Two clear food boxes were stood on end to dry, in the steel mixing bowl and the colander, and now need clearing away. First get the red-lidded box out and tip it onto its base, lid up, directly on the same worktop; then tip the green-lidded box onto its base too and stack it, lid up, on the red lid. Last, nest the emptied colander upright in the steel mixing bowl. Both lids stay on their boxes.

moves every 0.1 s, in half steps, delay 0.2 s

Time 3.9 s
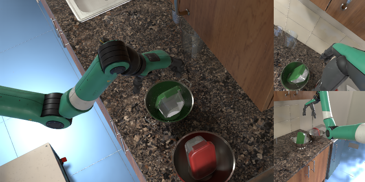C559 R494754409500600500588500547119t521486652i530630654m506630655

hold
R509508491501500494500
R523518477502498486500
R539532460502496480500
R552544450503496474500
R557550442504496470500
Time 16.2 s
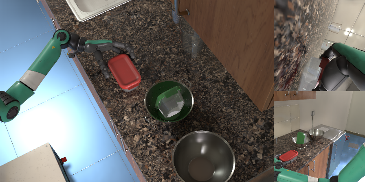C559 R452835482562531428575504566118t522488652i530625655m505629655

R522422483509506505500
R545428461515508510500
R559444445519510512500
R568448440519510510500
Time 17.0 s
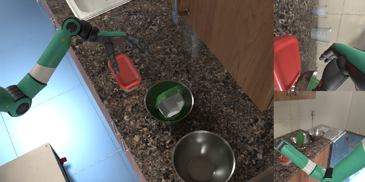C559 R469809467550552431581501559118t522488652i530625655m505628655

R568450438519510512500
R566450437519508510500
R564450439519508510500
R557456446517508510500
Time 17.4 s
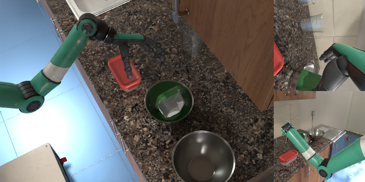C559 R484799454539566436585501553118t522488652i530625655m505628655

R548462455515506508500
R536472466511504505500
R525482477508504503500
R514490488
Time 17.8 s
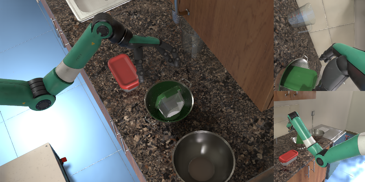C559 R496790442530576443588501548118t522488652i530625655m505628655

R504496497502500500500
hold
hold
R503526492496500498500
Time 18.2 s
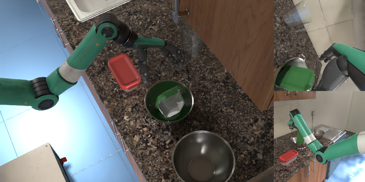C559 R498789440529578445588501547118t522488652i530625655m505628655

R506554483494500497500
R511576477495500495500
R513584475493500493500
R511582477493500495500
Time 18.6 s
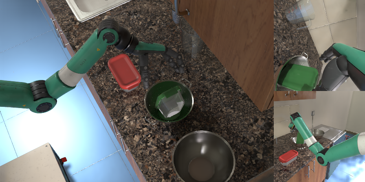C559 R499796438530576442588500547118t522488652i530625655m505628655

R508570481494500497500
R506552485496500498500
R505536489
R503520494
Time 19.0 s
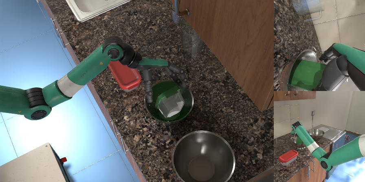C559 R501813433532572439588500547118t522488652i530625655m505628655

hold
R500500500
hold
Rt500506501i500501500m501498500
Rt500508501i500498500m501495500
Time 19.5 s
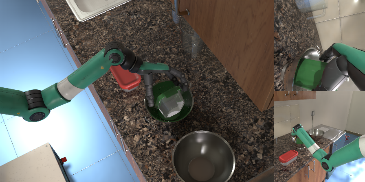C559 R502817432533572439588500547118t522488652i530625655m505628655

hold
Rt500505500m500495500
Rt500504500i500497499m500495500
Rt500504500m500495500
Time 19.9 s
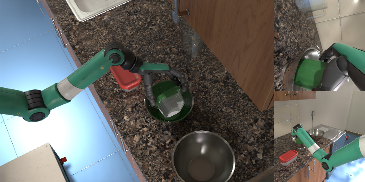C559 R502817432533572439588500547107t522496653i529623655m506624655

Rt499504500i500497500m500495500
Rt499504500i500495500m500495500
Rt500504500m500495500
Rt500499500m499500500
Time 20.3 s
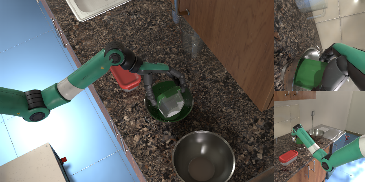C559 R502817432533572439588500547096t521501653i529618655m506618655

Rt500504500i501500500m500499500
Rt500511501i500496501m500498500
Rt500519501i500491501m500495500
Rt501518501i500489501m500494500
Rt501518500i500488501m500492500
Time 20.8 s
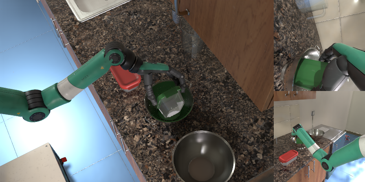C559 R502817432533572439588500547094t521503653i530617655m506617655

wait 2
R498474498507498495500
R498448498517496490500
R497426496526496485500
R496414498530496483500
